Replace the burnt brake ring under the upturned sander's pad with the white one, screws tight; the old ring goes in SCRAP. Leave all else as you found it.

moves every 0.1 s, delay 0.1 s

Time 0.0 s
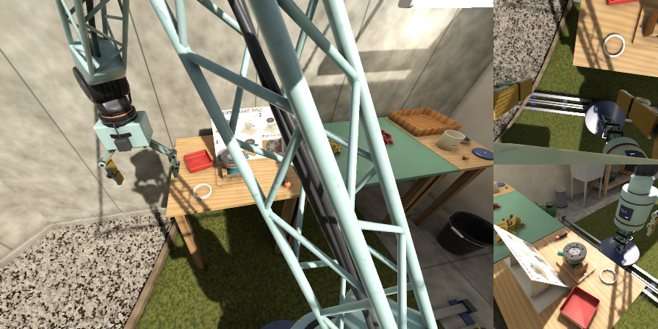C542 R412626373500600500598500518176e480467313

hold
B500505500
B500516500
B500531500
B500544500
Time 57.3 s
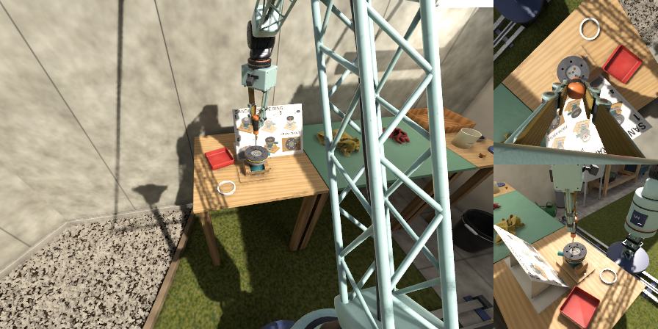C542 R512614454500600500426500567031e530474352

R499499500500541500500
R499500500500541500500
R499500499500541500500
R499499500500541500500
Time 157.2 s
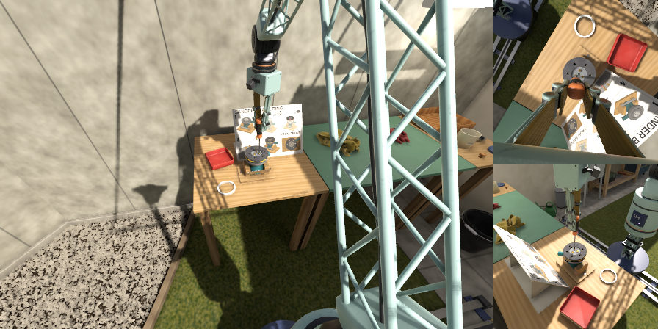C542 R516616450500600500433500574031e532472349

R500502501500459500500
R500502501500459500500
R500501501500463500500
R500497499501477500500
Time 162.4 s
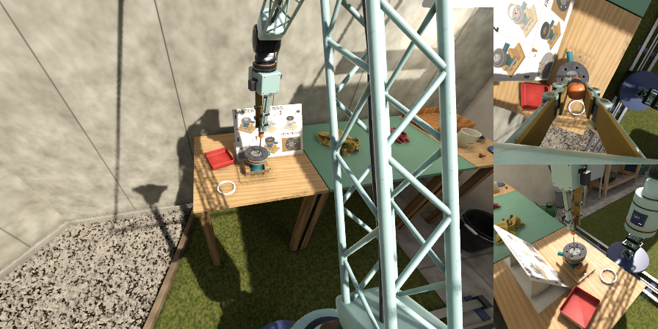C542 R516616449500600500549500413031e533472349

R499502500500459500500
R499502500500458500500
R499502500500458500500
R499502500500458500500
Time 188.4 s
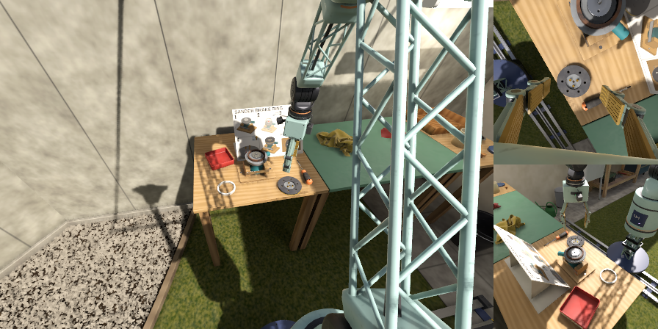C542 R549650428500600501541499591112e550474353

R452497530499497500500
R450501530500496501500
R450502530500496501500
R453503529501496501500
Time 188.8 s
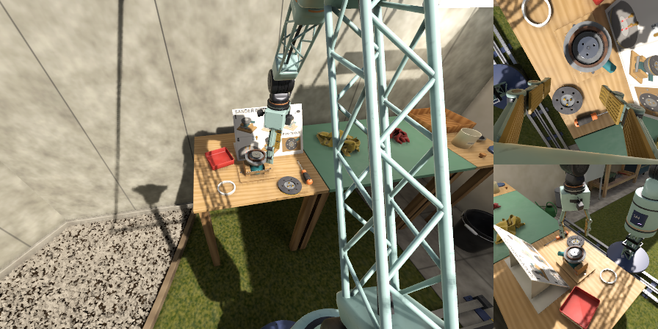C542 R530648440501600499536500593112e539478358

R457505527
R468506519
R479505512501499502500
R490503506
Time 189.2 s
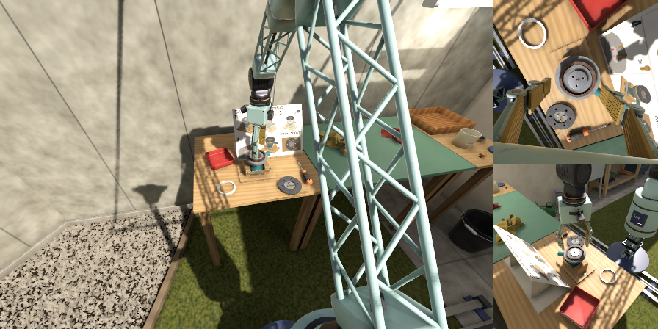C542 R514650450502600499533500594112e529485364

R497502502
hold
hold
R500506500501500500497
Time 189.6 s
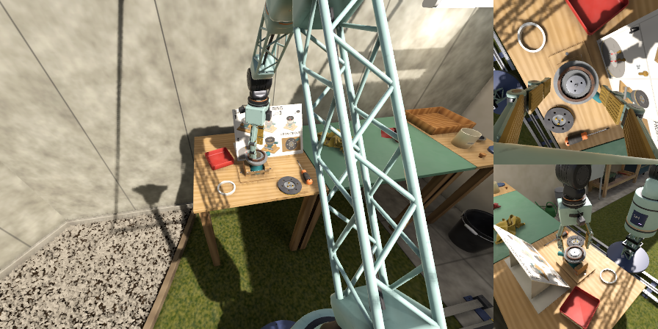C542 R512650451500600499533500595112e528486365

R500512500
R500517500
R500518500
R500514500
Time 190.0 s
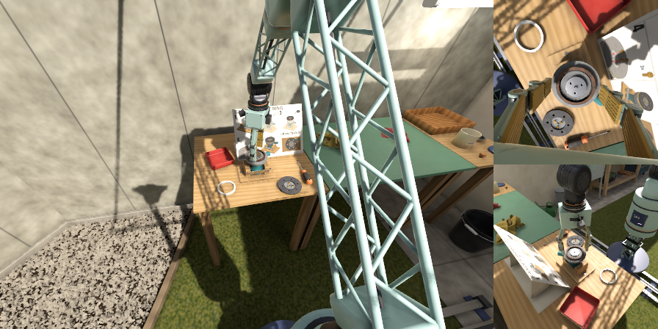C542 R512656451501600500533500595109e527488367

R500509500
R500503500
hold
R500500500
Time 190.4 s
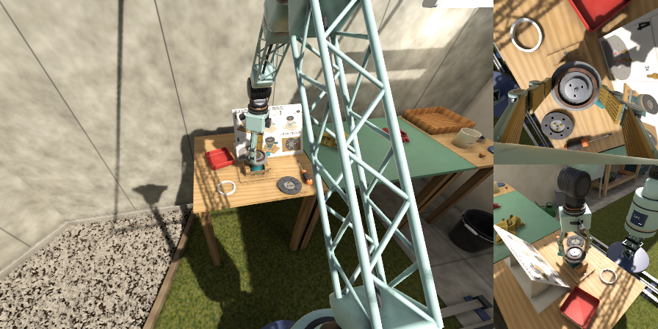C542 R512659451501600500533500595109e527490369

R500500499500500501460
R500500500500500501460
R500500501500500500460
R500500500500500500460
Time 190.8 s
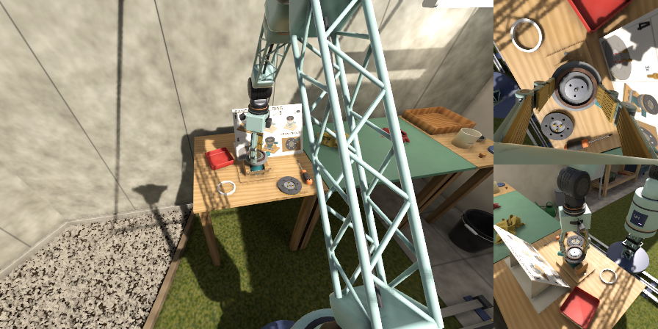C542 R512659451500600500533500595092e527490369

R500500500500500500490
R500500500500500500490
R500500500500500500490
hold
hold
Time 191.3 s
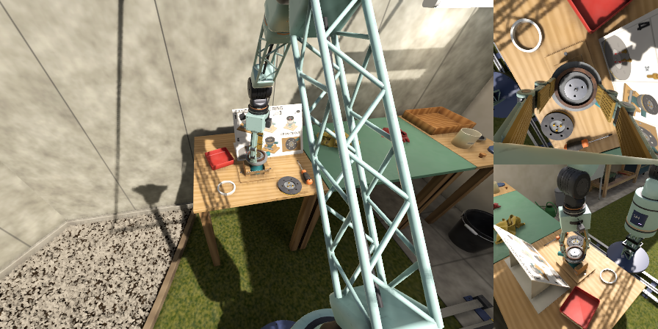C542 R512659451500600500533500595092e527490369

hold
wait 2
R500497500
R499494501
R495488502
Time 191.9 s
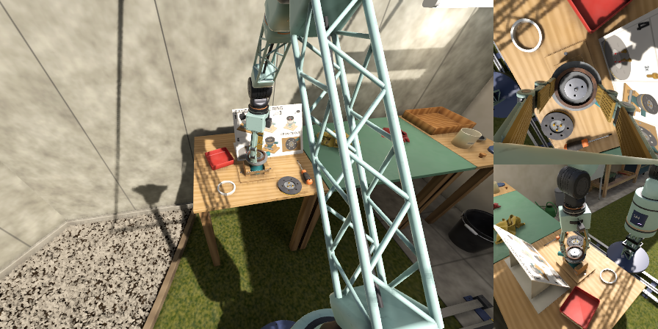C542 R512658451500600500533500595092e527490369

R488484505
R477484510
R466488516
R457494520
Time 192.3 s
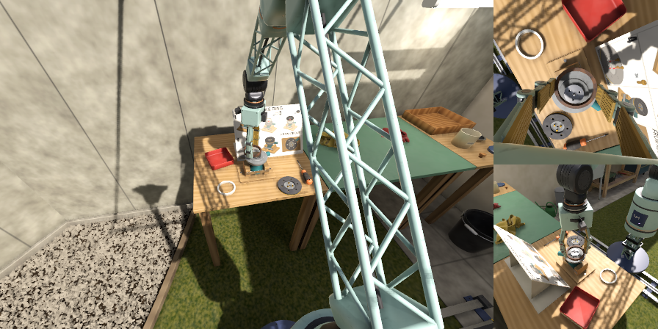C542 R505652454500600500533500594092e525489367

R453498521500500500500
R452500522
R452501522
R451501522
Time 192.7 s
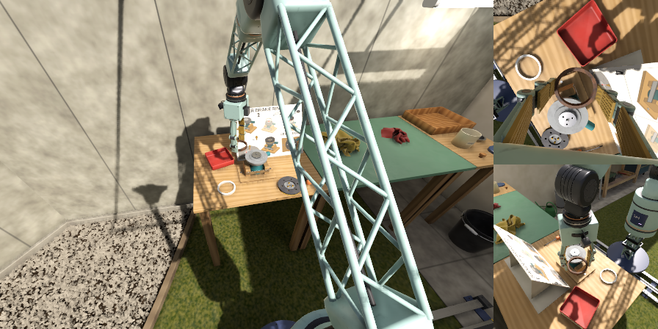C542 R486651463501600499533501594092e514496371

R452502522
R454505521
R458511520
R467523516
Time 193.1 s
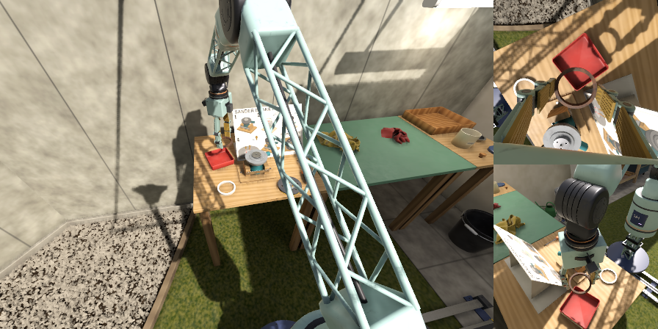C542 R466652471501600498533501594092e503507377

R477534511
R488542506
R496543502
R501535500
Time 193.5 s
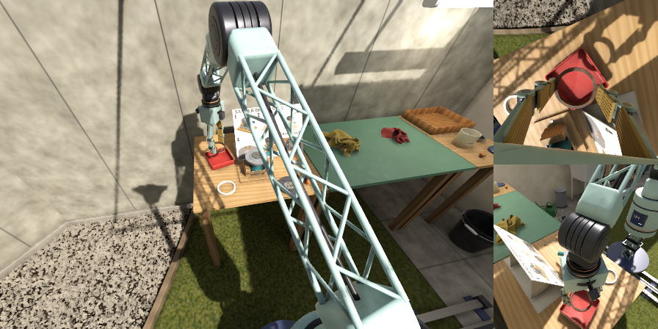C542 R457666476501600499533501594092e495520383

R502522499
R501510500
R501503500
hold
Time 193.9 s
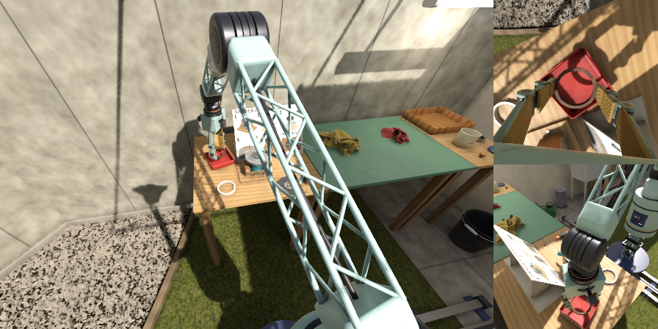C542 R457675476500600500533500595092e495524385

hold
R500506500
R500513501
R501521501
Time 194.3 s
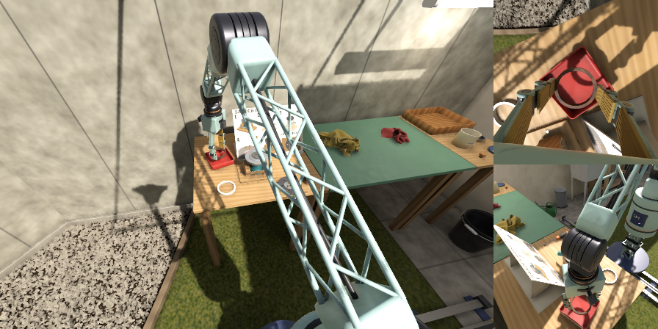C542 R458676476500600500533500594092e495524385

R501525501
R501523501
R500517501
R500509501
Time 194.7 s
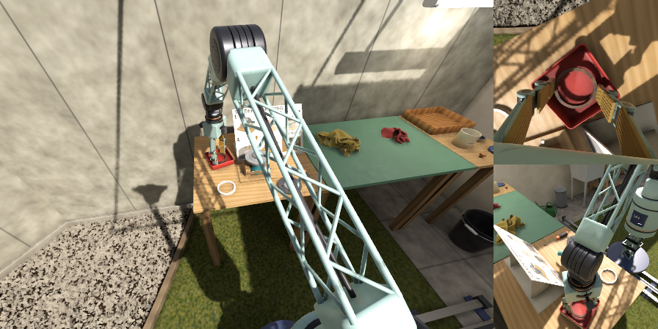C542 R458685476500600499533501594092e494530388

R500506500
hold
R500501500500500500512
hold
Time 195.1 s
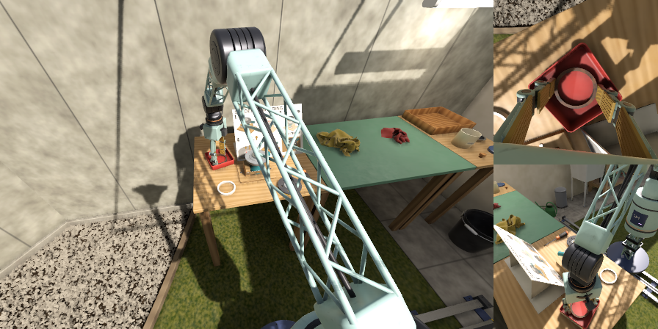C542 R458687476500600500533500594092e493532389

hold
hold
hold
hold
R500492500
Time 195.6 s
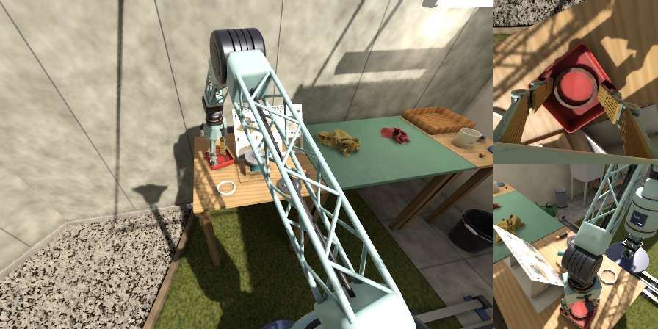C542 R458688476500600500533500594104e493532389

R500482500
R500467499
R500456499
R500448500
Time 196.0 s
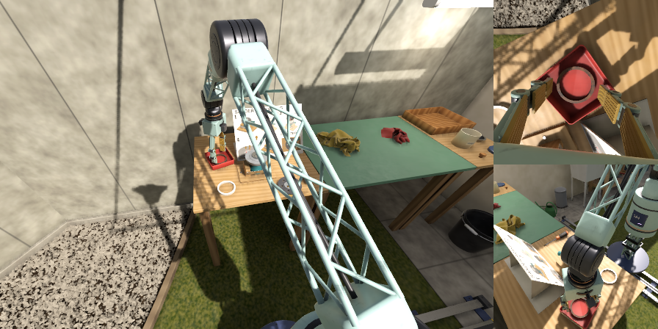C542 R458678476500600500533500594104e494528387

R501446499499500500514
R502450495
R503454487
R506467473
